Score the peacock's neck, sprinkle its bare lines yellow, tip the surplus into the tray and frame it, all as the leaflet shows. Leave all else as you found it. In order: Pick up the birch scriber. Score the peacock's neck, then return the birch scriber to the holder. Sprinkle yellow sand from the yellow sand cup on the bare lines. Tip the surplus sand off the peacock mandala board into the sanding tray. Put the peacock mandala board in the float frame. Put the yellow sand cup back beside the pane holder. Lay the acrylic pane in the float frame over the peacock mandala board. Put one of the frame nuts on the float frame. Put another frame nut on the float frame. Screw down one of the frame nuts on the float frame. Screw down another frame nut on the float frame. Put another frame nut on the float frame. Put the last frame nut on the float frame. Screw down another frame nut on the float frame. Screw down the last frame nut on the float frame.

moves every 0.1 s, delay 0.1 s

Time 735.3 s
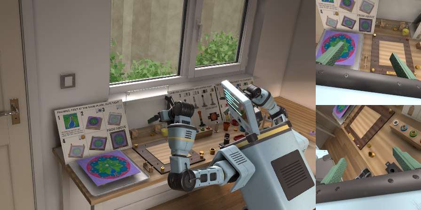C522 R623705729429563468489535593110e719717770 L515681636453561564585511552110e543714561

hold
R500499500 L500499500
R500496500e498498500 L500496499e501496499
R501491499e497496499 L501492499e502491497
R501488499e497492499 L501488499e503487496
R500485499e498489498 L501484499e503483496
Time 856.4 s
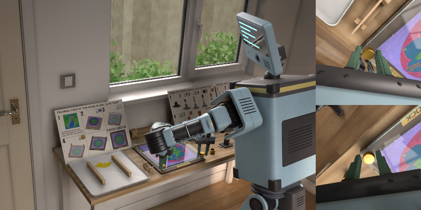C522 R585753683500600500406500467034e660697700 L527753644500600500522500598034e514675571

R499500500500444500500 L501500500500444500500
R500500500500444500500 L500500500500444500500
R500501499500444499500 L501501500500444500500
R500500500500444499500 L500500500500444500500
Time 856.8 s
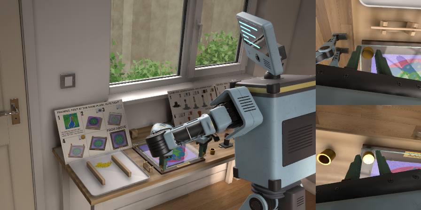C522 R585753683500600500461500408034e658690705 L526753644500600501442500582034e516678569

R500500500500444500500e494484510 L500500500500444500500
R500500500500444500500 L500500500499444500500
R500500500500444500500 L500500500499444500500e503506499
R500500499500444500500 L500500500500444501500
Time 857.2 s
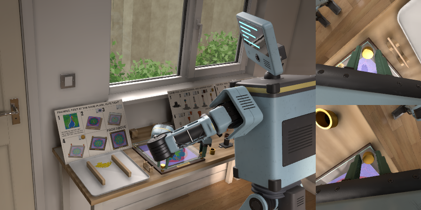C522 R585753683500600500541500409034e656684709 L527753644501600500401500512034e518681569

R500500500501444500500 L500500500500444501500
R500500500501443500500 L501500500500444500500
R500500500500443499500e494485505 L500500500500444500500
R500500500500444499500 L500500501500444500500
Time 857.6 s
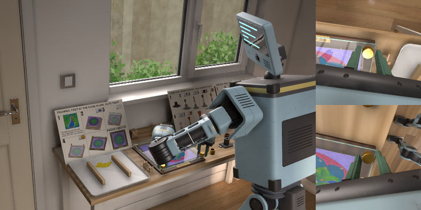C522 R585753683500600500595500470034e654678711 L527753644500600500424500435034e520685568

R500500501500444500500 L500500500500444500500
R500500500500444500500 L500501500500444500500
R500500499500444500500e494487503 L500500500500444501500e507510499
R500500500500443500500 L500500500499443501500
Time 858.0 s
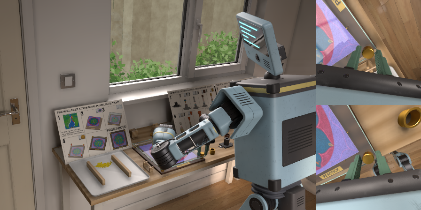C522 R585753683500600500586500550034e651673713 L527753644500600501498501400034e524690567

R500500500500444500500 L500500500500444500500
R500500500500444500500 L501501500500445500500
R500500499500444499500 L500500500500445500500
R500500500500448500500 L500500500500448500500e512513500
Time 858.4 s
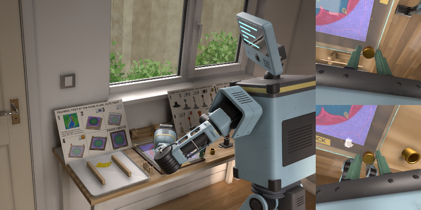C522 R585753683500600500520500598034e649669713 L527753644500600500572500431034e529696566

R500501500500467500500 L500500500500467501500
L500500500500488501500
hold
hold
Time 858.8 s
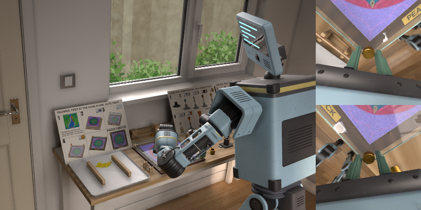C522 R585753683500600500481500598034e649668713 L527753644500600501594500465034e531698566

R500500500500523500466e501501500 L500500500500524500466
R500500500500546500500 L500500500500547500500
R500501500500556500500 L500500501500555500500
R500501500500557500500 L500500501500556499500
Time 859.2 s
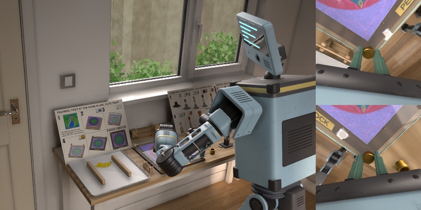C522 R585753683500600500523500597025e650670713 L527753644500600501570501429025e527694566

R500501500500557501500e505509499 L500500500500557499500
R500501500500556501500 L500500500500556500500
R500501500499556500500 L500500500500556500500
R500500500499556500500 L500500500500556500500e490486503
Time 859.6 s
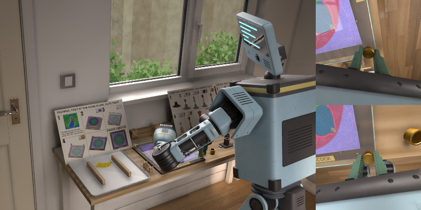C522 R585753683500600501588499547025e652674712 L527753644500600501494501400025e523689567

R500500500500556501500 L500500500500556500500
R500500500500556501500 L500500500500556499500
R500500500500556501500e505511497 L500500500500556499500
R500500501500557501500 L500500500500557500500
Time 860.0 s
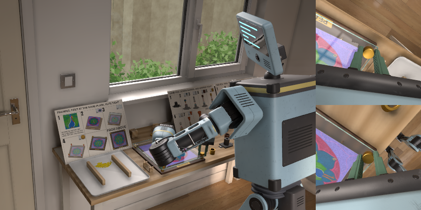C522 R585753683500600500594500467025e654679710 L527753644500600501422500437025e519684568

R501500501500557500500 L499500500500557500500
R501500501500556500500 L499500499500555500500
R501500500500557501500e506513495 L499500499500556500500
R501500500500556501500 L499500499500556500500
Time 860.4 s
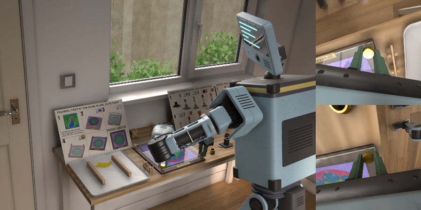C522 R585753683500600500539500408025e656685708 L527753644500600501401500515025e517680569

R501500500500556500500 L499500500500556500500
R501500500500557500500 L499500500500556500500e494489504
R501500500499557500500 L498500500500557500500
R500500500499558500500e505514490 L498500500500558500500
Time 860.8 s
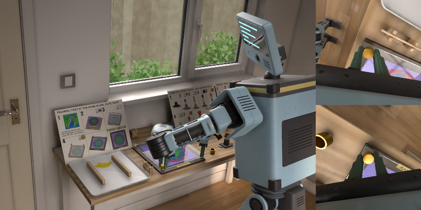C522 R585753683500600500458500409026e659692704 L527753644500600501444499583025e515676570

R500500501500557500500 L500499500500557500500
R500500501500558500500 L500500500500558500500
R500501501500557500500 L500500500500558500500
R501501501500557500500e503514485 L500500500500557500500
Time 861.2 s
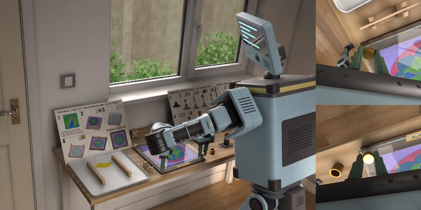C522 R585753683501600500405501470025e660698698 L527753644500600501524499597025e514674571

R501501501500558501500 L500500500499557500500
R501501501501558500500 L500500499499558500500
R501501500500557500500e501514482 L500500499500557500500
R500501499500554500500 L500500499500554500500
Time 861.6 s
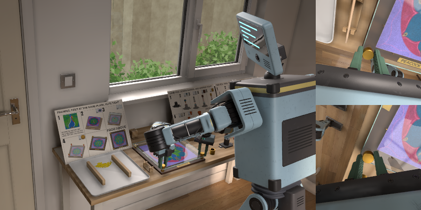C522 R585753683500600500413500550025e661704691 L527753644500600501588500548026e513671572

R500501500500534500500 L499499499500535500500
hold
L499499500500504500500
R499500500501501500500
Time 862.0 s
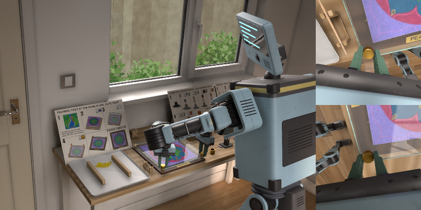C522 R585753683500600500440501580025e662706688 L527753644500600501600500510025e512671572

hold
hold
R499500500500501501521 L499500500500501500521
hold
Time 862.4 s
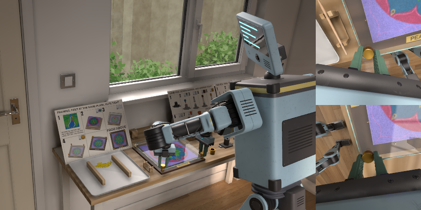C522 R585753683501600500440500580025e661706688 L527753644500600501600500509025e512671573

L499499500
hold
hold
hold
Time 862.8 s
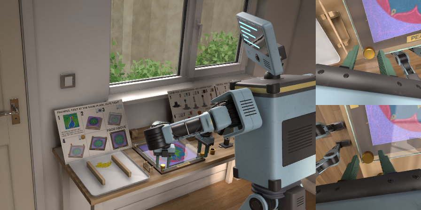C522 R585753683500600500441500581046e662706688 L527753644500600501600500508046e512670572

R500497500 L500498500
R500483500 L500485500
R501466501500499500500 L501470501500499500500
R506458503500492500500e498489515 L502460504499492500500
R513459507500485500500 L506460508499485500500
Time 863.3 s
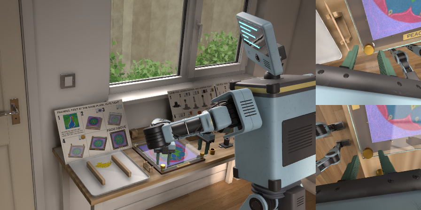C522 R585744683499600500439500579046e661704691 L527744644500600501599500510046e511667571

R524472515500482499500 L513472519500482500500
R534485521500481499500e530486534 L521486529500482500500e501505530
R539493524500481499500e539477545 L524495533499482500500
R540494525500481500500e542469546 L524497535499482501500
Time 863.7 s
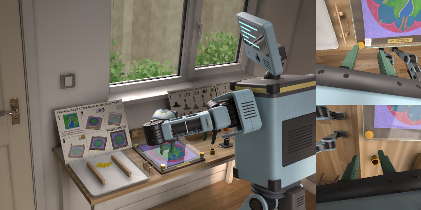C522 R597733690500600501420499561046e672697705 L533734653500600500593500536046e511668582

R540496524500481500500e543467540 L525500534500481500500
R539495524500482500500e543472529 L524499534501481500500
R539496523499482499500e542480518 L524500534500482500500
R540496524499482499500 L525499535500482500500
